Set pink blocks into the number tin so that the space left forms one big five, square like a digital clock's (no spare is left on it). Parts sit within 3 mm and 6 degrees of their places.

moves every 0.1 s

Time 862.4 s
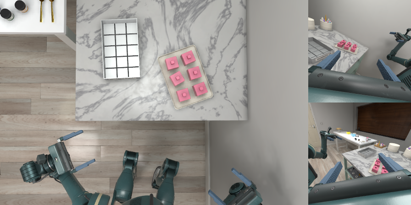C588 R563689186426514566560469574110e611756147 L442706215590515541543489410110e391771174

hold
B505501503
B517502512
B532504524
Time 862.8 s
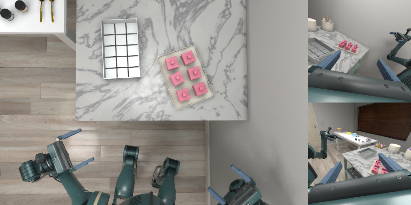C588 R562689191424514564558469575110e611756152 L440706218589515543545489411110e390771175

B545506533
B552508538
B554508539
B549507536
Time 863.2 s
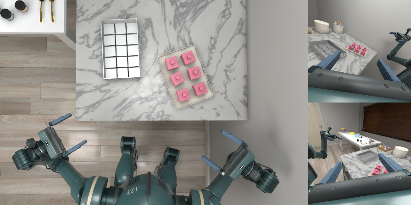C588 R555689221418514555549469582110e608756185 L431706234584515553554489417110e386771185

B538505528
B523503517
B508501506
hold
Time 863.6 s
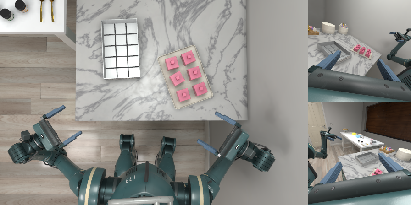C588 R551689233415514551545469584110e605756204 L427706240581515556558489419110e384771190

hold
hold
hold
hold
L507501502500500501460
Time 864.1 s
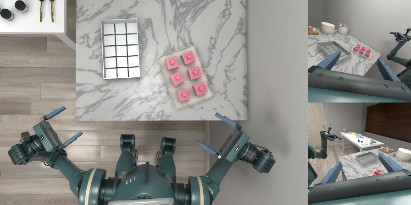C588 R551689232415514551546469583110e606756203 L427706239581515556558489419110e384771190

L516503504500501502460
L529504507499502503460
L541506510499503504460
L549508511499503505460
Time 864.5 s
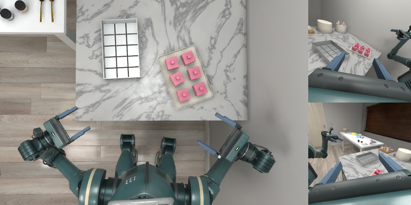C588 R551689232415514551546469583110e606756203 L439708243582519554556490418078e383769192

L551509512498503505462
L552508512498503505500e495478520
L552508512499503505500e500477527
L553508513499503505500e508478535
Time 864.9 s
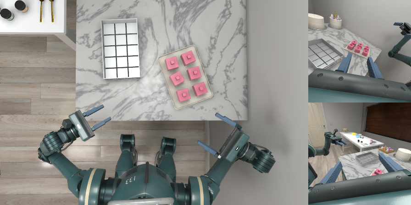C588 R551689232415514551546469583110e606756203 L461712249582528550553493416042e381760200

L552508513499503505500e518482541
L552507513499503505500e529487544
L553507513498503505500e537490544
L553508513498503506500e541491541
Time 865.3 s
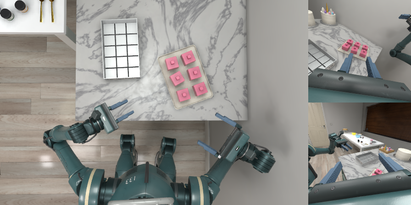C588 R551689232415514551546469583110e606756203 L484715254582535545550495414040e392754218

L552508513499503506500
L552508514499503505500
L553508514498503505500
L553508513498503506500
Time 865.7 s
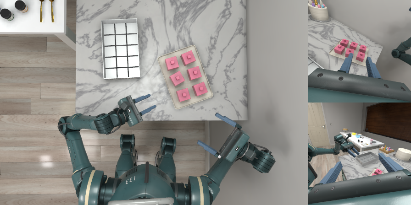C588 R551689232415514551546469583110e606756203 L506719261580544541546497412040e411750232

L553507513499503506500
L552508514499503505500
L553508514498503505500
L553508514498503506500
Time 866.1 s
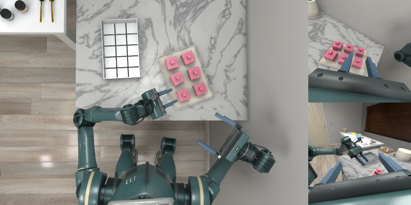C588 R551689232415514551546469583110e606756203 L529723266578551535542498409040e430744239

L553508513499503506500
L552510513499503505500
L550514513498502505500
L545524512498502505500
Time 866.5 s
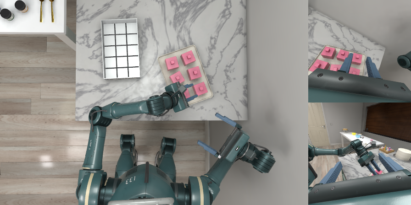C588 R551689232415514551546469583110e606756203 L551727272575559531539499408040e449737241

L538534510499502504500
L525538507500502502500
L513535503e508519494
L505527501e503519495
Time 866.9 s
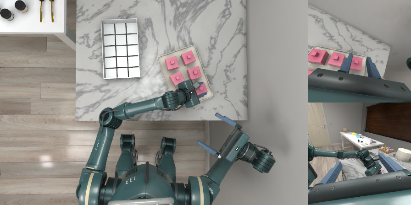C588 R551689232415514551546469583110e606756203 L562742275573562528536500407040e458741238

L502517501e500511497
L501507501
L500503500
hold
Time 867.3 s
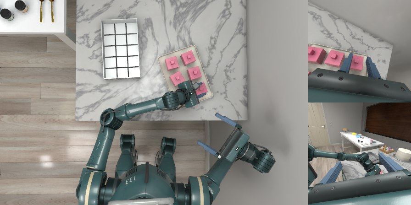C588 R551689232415514551546469584110e606756203 L563747275573562528536500407040e458744238

hold
L500503502
L501508503500499500500
L502514504
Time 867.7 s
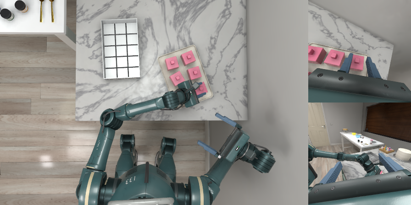C588 R551689232415514551546469584110e606756203 L563749276573562529537500407040e458745237

L504518503499499500500
L505520503
L505517502500499500500
L503511502
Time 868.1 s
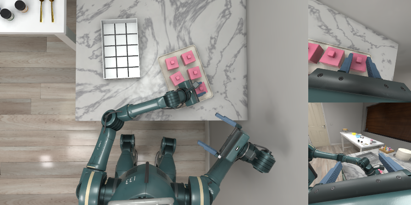C588 R551689232415514551546469584110e606756203 L565756278572563529538500407040e459748236

L502507501
L501504500
hold
hold
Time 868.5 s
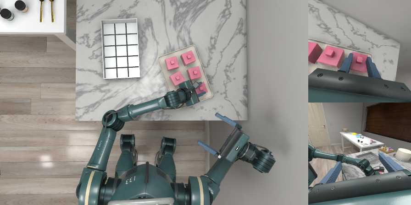C588 R551689232415514551546469584110e606756203 L565758278572562530538500408040e459749236

L500500500500500500472
hold
hold
hold
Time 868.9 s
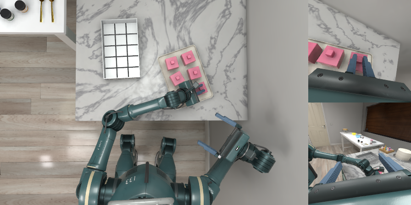C588 R551689232415514551546469584110e606756203 L565758278572562530538500408018e459749236

hold
hold
L500500500500500500494
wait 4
L500493500
L499484500
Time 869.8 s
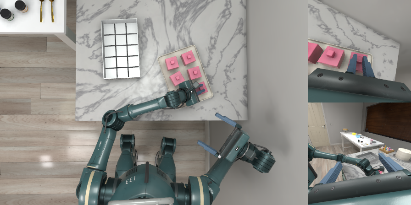C588 R551689232415514551546469584110e606756203 L565757278572562530538500408017e460748236

L493471502500498500500
L485463505500495500500
L472464510500491500500
L460472514500487500500
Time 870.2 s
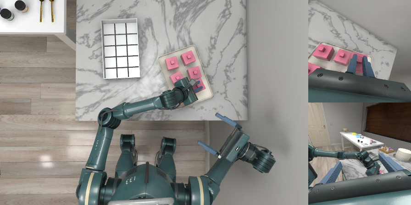C588 R552689232415514551546469584110e606756203 L556742281569562537547500412017e456742239

L453480517500485500500
L450487517500484500500
L448491517500483500500e469503502
L448495517500483501500
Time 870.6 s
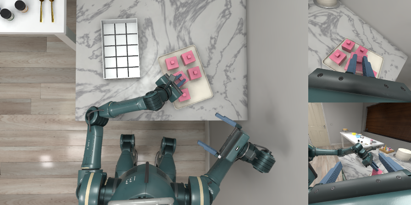C588 R551689232415514551545469584110e606757203 L534736288558562553567500426017e442741241

L448499517499483501500
L447500517500483500500
L447500517500484500500
L447500517500484500500
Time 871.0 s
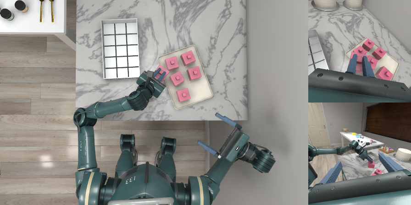C588 R551689232415514551545469584110e606756203 L511736295543562565583500445017e429743240

L446500517500483500500
L447501516500483501500
L447500516500483501500
L447500516500483500500
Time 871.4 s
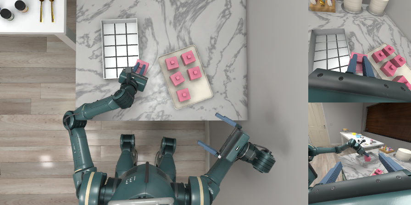C588 R551689232415514551546469584110e606756203 L491736301528562573594500465017e417743237

L446500516500483500500
L446501516500483500500
L446501516500483500500
L448503515500483500500
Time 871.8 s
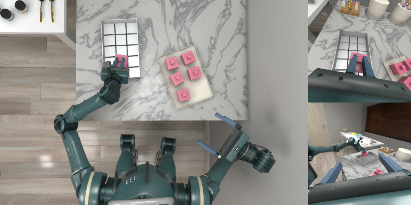C588 R551689232415514551546469584110e606756203 L464736308506562578600500493017e407743233

L455508512500486501500
L466512509500489501500
L480513505500493500500
L491511502
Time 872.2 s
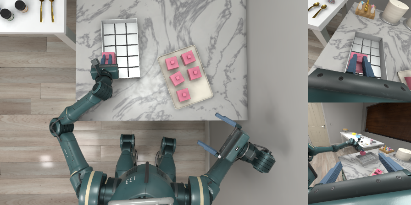C588 R551689232415514551546469584110e606756203 L452741311495562578600500507017e402744230

L498506501500499500500
L500502500
hold
hold
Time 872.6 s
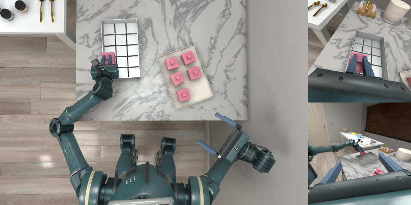C588 R551689232415514551546469584110e606756203 L451743311494562578600500508017e401745229

L500504501
L499510502
L498517503500501500500
L497522502
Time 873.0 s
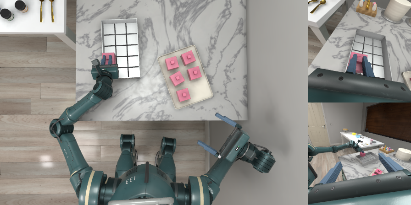C588 R551689232415514551546469584110e606756203 L450748312495562578600500507017e401747228

L498523501
L499521499
L499517499
L499513500
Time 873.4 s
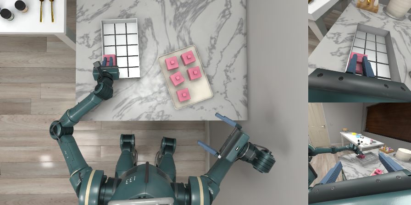C588 R551689232415514551546469584110e606756203 L450756312495562578600500507017e399751225

L499509500
L499505500
hold
L500502500499500500500
hold
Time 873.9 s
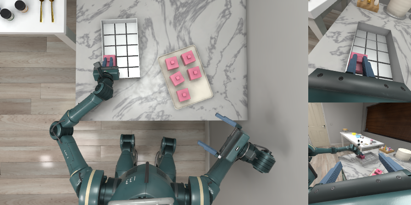C588 R551689232415514551546469583110e606756203 L450758312495562578600500507017e399752225

hold
L500503500499500500515
hold
L500502500
hold
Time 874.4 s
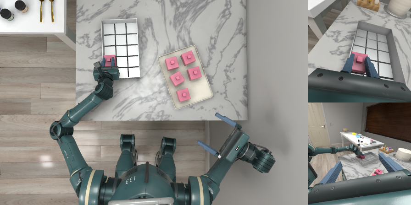C588 R551689232415514551546469584110e606757203 L449759312495563578600500507032e399752225

hold
hold
L500493500
L502485500500501500500
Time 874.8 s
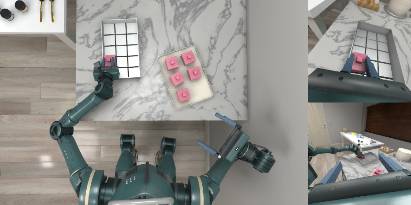C588 R551689232415514551546469584110e606756203 L450758312495563578600500507032e399751225

L510477500500505500500
L519473500500510500508
L527477500500514500500
L532485499500516500500
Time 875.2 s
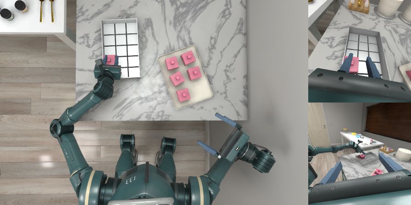C588 R551689232415514551546469583110e606756203 L457747312505563578600500493040e401747228

L533492499500517500500
L534495499500518500500
L534496499500518500500
L533498498500517499500
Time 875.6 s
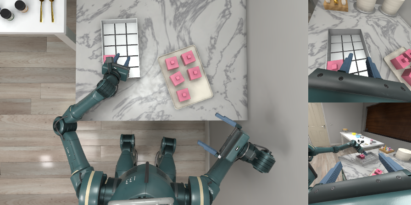C588 R551689232415514551546469584110e606756203 L472745312525563574595500468040e405746231

L533499498501517499500
L533500498501518500500
L533500498500518500500
L532500498500517500500
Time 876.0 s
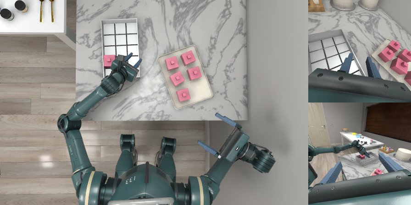C588 R551689232415514551546469584110e606756203 L484745311541563566585500447040e411745234

L532500497500517500500
L532500497500517500500
L532500497500517499500
L532500497500518499500
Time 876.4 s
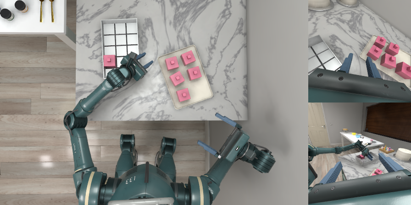C588 R551689232415514551546469583110e606756203 L500745310559562551566500425040e418744237

L532501497500518500500
L531501497501517500500
L531502497501517500500
L530503497500517500500
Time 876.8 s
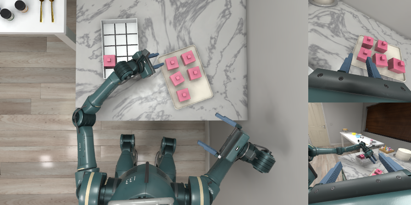C588 R551689232415514551546469583110e606756203 L512745309569562536546500411040e429742240

L527505498500515500500
L523506498500511500500
L516508499500506500500
L510507500
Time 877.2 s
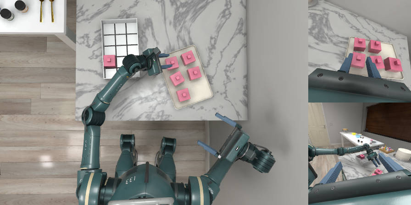C588 R551689232415514551546469583110e606756203 L524748308575562521527500404040e439740241

L504505501
hold
hold
hold
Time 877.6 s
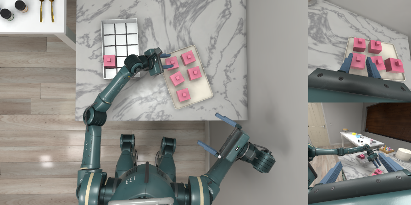C588 R551689232415514551546469584110e606756203 L525749308575562521527500404040e440740241

L503506500
L506512500
L509518501
L510521502501499500500
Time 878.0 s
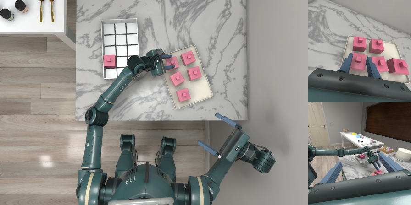C588 R551689232415514551546469584110e606756203 L528755309575562522528500404040e442742241

L508517501
L505511501
L502505501
hold
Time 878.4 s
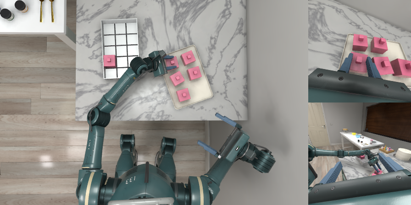C588 R551689232415514551546469584110e606756203 L530759309575562522528501404040e443744240

hold
L500500500500500500472
L500500500
hold
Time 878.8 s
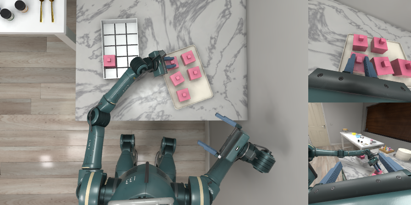C588 R551689232415514551546469584110e606756203 L530759309575562522528501404021e444744240

hold
hold
hold
L500500500500500500494
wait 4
L500492500
L499483501500499500500
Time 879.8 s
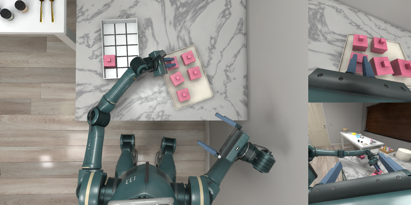C588 R551689232415514551546469584110e606756203 L530758309575562522528501404017e444744240

L493472505500495500500e497490502
L486465510500490500500
L480469514500485499500
L477478517500483500500
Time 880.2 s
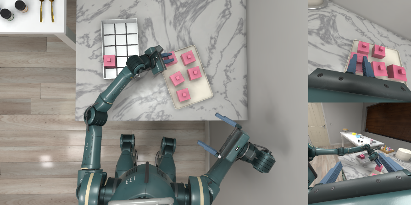C588 R551689232415514551546469584110e606756203 L526746312572562530538500408017e440738241

L475486518500482500500
L474489518500481500500
L474492518500481500500
L474494518500481500500
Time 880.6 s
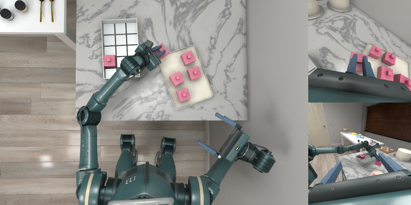C588 R551689232415514551546469584110e606756203 L513740321559562551565500424017e434736242

L474496517500481500500
L473496517500481500500
L474497517500481500500
L474498517500481500500
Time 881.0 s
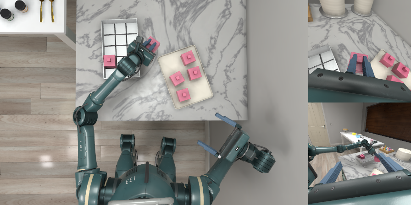C588 R551689232415514551546469584110e606756203 L502738328543562566584500446017e431734242

L473499517500481499500
L472500517500481500500
L473501516500481500500
L474501516500481500500
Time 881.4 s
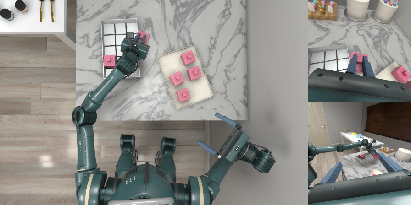C588 R551689232415514551546469584110e606756203 L490738335522562575596500472017e431732242

L473502516500481500500
L474504515500482500500
L476508513500484500500
L481510510500487500500e503494501
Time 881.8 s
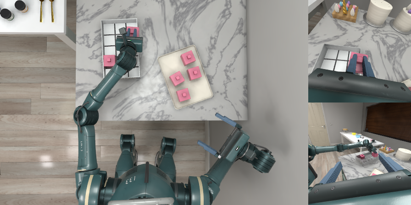C588 R551689232415514551546469584110e606756203 L480740341504562578600500495017e433731242

L488511506500491500500
L493510503500495500500
L498508501
hold
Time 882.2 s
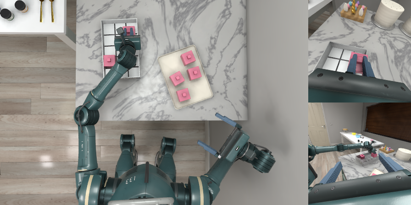C588 R551689232415514551546469584110e606756203 L475744343495562578600499507017e434730242

hold
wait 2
L501504499
L502509499
L502515499e499503501
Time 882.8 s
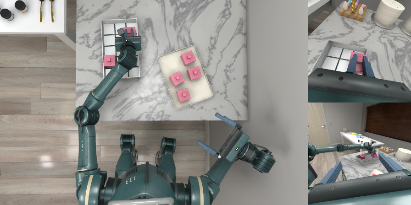C588 R551689232415514551546469584110e606756203 L475746343495562578600500507017e434731242

L503519499499500500500e497501499
L502520500
L502519500
L502516500
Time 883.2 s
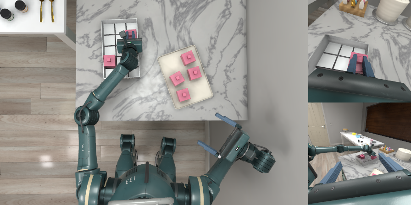C588 R551689232415514551546469584110e606756203 L476755343495563578600500507017e433733242

L501512499
L500507500
L500504500
L501502500
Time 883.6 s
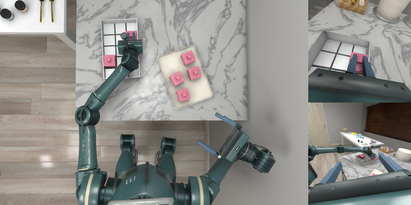C588 R551689232415514551546469584110e606756203 L476758343495563578600500507017e433735242

hold
hold
hold
L500501500500500500515
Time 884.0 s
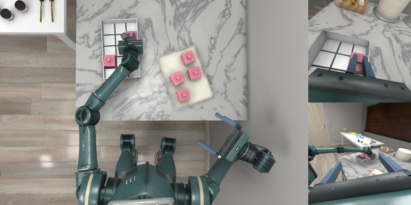C588 R551689232415514551546469584110e606756203 L476758343495562578600500507017e434735242

hold
hold
hold
hold
hold
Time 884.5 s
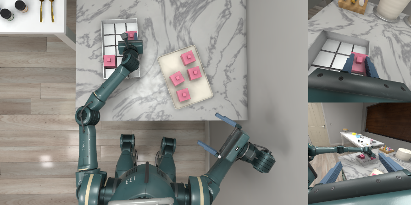C588 R551689232415514551546469584110e606756203 L476759343495562578600500507032e434735242

L500493500
L501485499500501500500
L508474492500505500500
L515470484500509500508
